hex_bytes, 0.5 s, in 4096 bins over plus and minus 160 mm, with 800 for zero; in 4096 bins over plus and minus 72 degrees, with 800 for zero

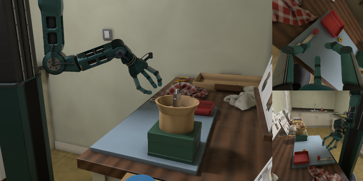R 79 274 1046, 64 76 -13, -11 -7 -99, 48, tips 0 -32 152, 28 16 152, -28 16 152. Base. Camera 380, 0 27 96, 100 2 0

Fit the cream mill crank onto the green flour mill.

75D62086C7D54F59C8ADB800800800800800800800800800800800800
